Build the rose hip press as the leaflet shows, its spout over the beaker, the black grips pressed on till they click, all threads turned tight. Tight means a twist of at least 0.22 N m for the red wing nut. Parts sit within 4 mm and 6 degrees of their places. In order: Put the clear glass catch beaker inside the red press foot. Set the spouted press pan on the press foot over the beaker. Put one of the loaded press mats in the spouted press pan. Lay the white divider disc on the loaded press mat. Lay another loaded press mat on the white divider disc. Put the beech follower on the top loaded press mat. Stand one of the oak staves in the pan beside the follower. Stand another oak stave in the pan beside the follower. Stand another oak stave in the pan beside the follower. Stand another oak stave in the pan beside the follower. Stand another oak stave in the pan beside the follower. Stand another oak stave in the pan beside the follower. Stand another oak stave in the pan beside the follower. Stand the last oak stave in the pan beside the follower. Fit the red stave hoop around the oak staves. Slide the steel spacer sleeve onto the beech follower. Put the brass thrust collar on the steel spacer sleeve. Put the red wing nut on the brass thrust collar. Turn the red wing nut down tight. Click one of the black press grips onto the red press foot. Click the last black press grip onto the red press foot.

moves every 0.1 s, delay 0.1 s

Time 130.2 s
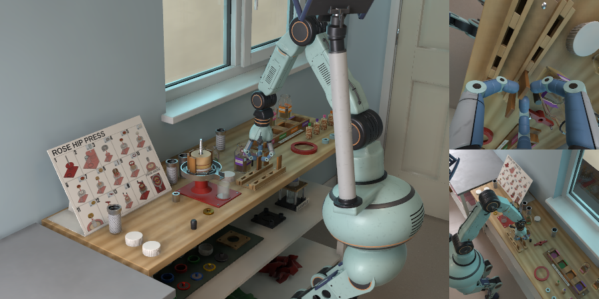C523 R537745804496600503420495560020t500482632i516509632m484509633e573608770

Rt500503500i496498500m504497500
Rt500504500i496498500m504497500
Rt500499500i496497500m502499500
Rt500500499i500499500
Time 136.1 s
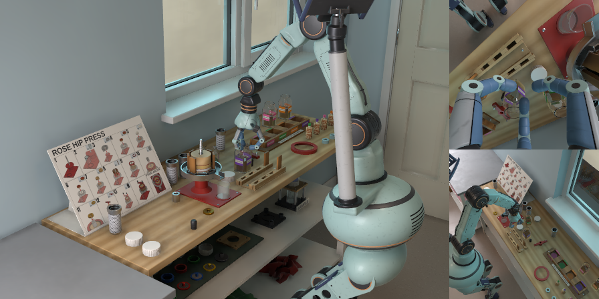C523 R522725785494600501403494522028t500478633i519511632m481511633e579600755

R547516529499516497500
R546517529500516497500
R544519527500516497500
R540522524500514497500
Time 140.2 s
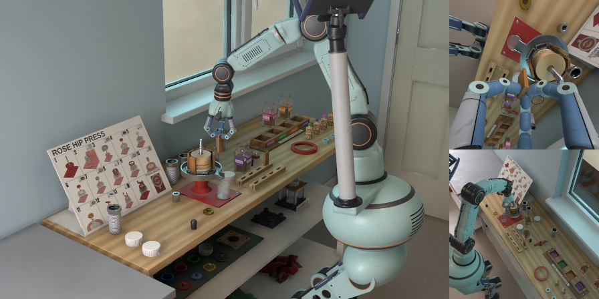C523 R496706763494600505421492561006t500486632i508506630m494506631e576599747

R483535488500500502500
R494532496
R500522499
R501510500
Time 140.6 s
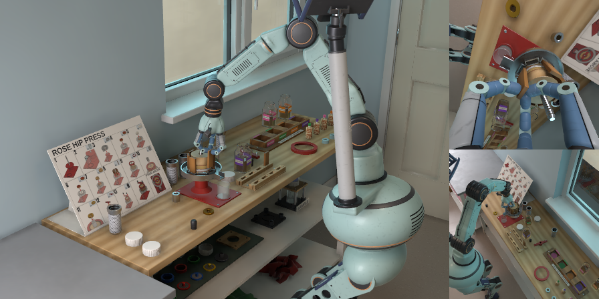C523 R490719758493600506422491562006t500486632i508506630m494506631e565605747

hold
hold
hold
R500501502500499499500
R501503503
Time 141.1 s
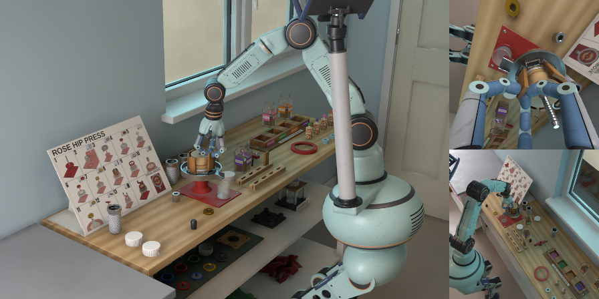C523 R490721758493600506422491562006t500486632i508506630m494506631e564606747

R501504502
R500503500499499500500
R500503500
R500504501500500500500
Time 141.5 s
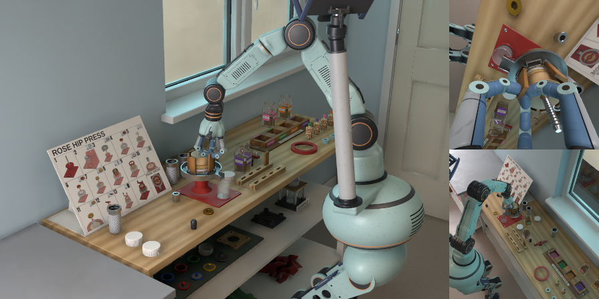C523 R490722759493600505421492560006t500486632i508506630m494506631e563606747

R500503500
hold
hold
hold
Rt500503499i499498499m501497499
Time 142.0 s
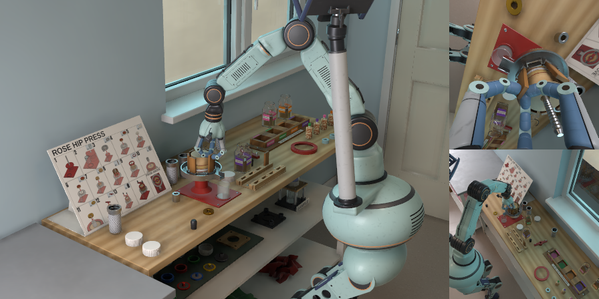C523 R490723759493600505421492561006t500486632i508506630m494506631e563607747

Rt500501500i499500500m501500500
Rt500498500i502501500m498501500
Rt500496500i504502500m496502500
Rt500491500i510504500m489505500
Rt500491500i510504501m488505501
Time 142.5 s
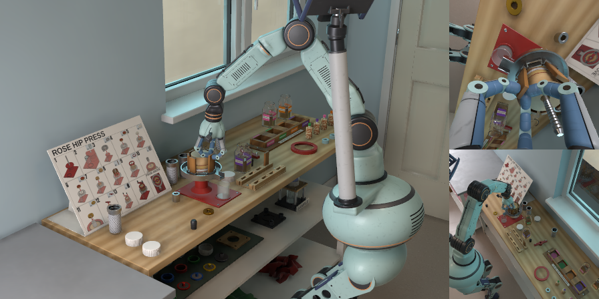C523 R490723759493600505421492561009t500484633i509507631m492507631e563607747

Rt500496500i507503502m491503502
hold
Ri502501502m497500502
Ri502500501m497500501
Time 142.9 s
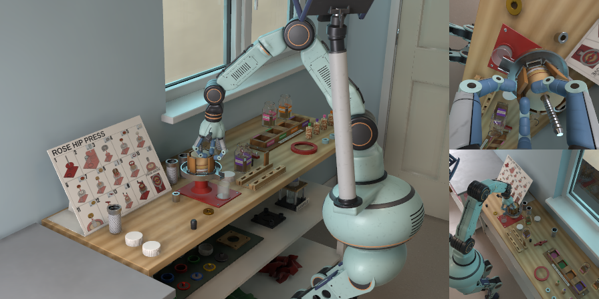C523 R490723759493600505421492561027t500477633i517511632m483511632e563607747

R501494501i503500501
R501480501m497501501
R508469508i501500501m499500501
R519467519m501500500
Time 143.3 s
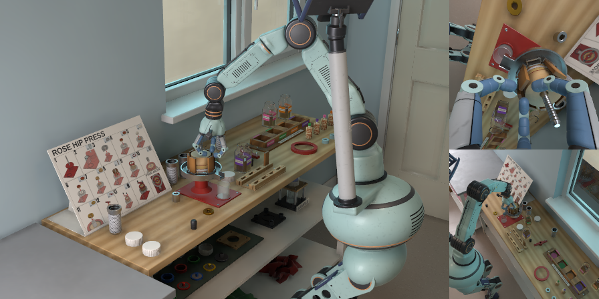C523 R491719759493600505421492561029t500478633i520511633m480511633e565605747

R529477530499500499500i499500500
R536495537
R538510540
R538517540500500499500
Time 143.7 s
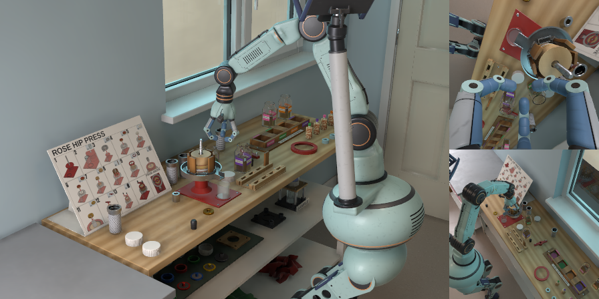C523 R502710771494600504421493561029t500478633i519511633m481511633e576599749

R538519539
R538520539500499499500
R539520540
R539520540500500498500
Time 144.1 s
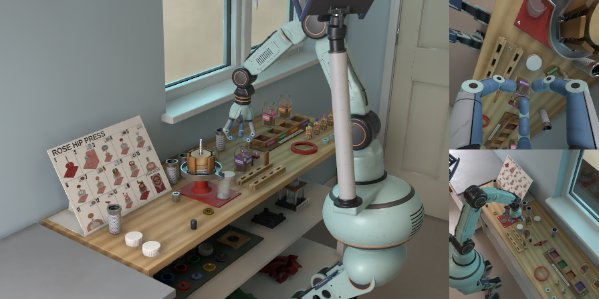C523 R519718789494600503420494560028t500478633i519511633m481511633e580599754

R538522539
R537525538500500499500
R533529534
R526535527500500499500
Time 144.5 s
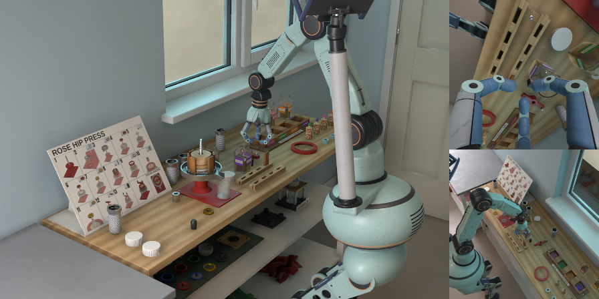C523 R536728806496600502420495560028t500478633i519511633m481511633e581602763

R518535518
R508530508
R502520502
R500508500
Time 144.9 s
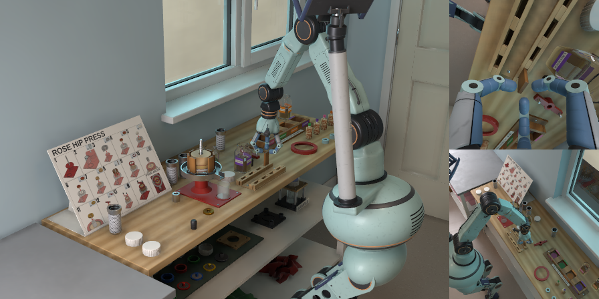C523 R544741815496600502420496560028t500478633i519511633m481511633e577608774

hold
hold
Rt500505500i495497500m505497500
R499500500
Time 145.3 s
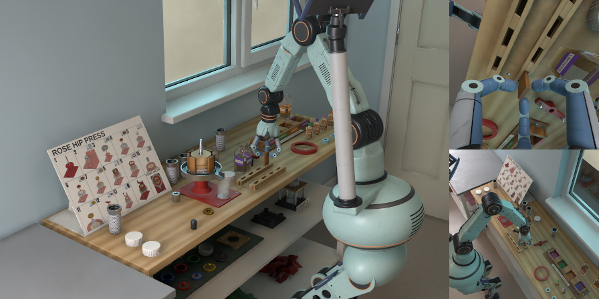C523 R544744815497600502420496560028t500478633i519511633m481511633e576609775

Rt500505500
R500500500t500504500i495497500m505497500
Rt500504500i495497500m505497500
Rt500504500i495497500m505497500
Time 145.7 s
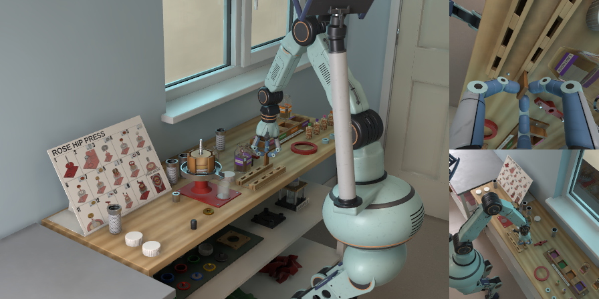C523 R544744815497600502420496560015t500484633i513507633m487508633e576609775

Rt500499500i495497500m505497500
Rt500501498i498499498m502499498
Rt500504497i496497496m503497496
Rt500507496i495496495m505496495
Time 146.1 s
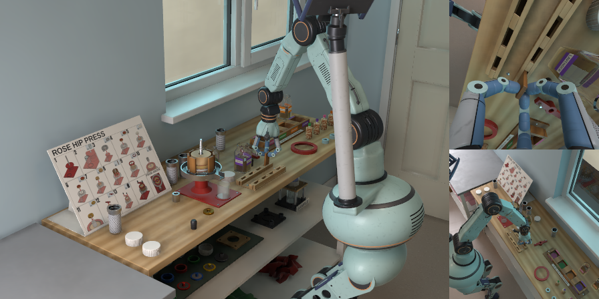C523 R544744815497600502420496560009t500484633i509506633m491506633e576609775

R500493500i496496496m504496496
R500481500t500506497
R495469494500502500500
R486460486500507500500i498495498m502495498
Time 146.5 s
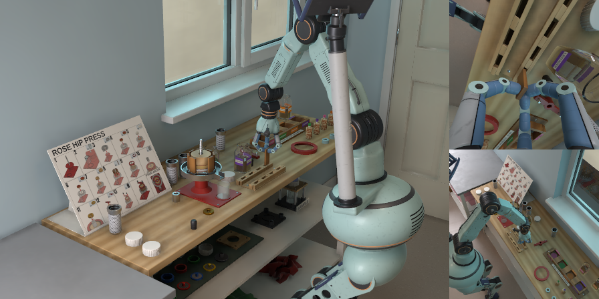C523 R544739815497600503420496560006t500486632i507506631m493506631e577607773

R475459476501511500500
R467465467501513500500
R462471462500514500500
R460475461500514500500
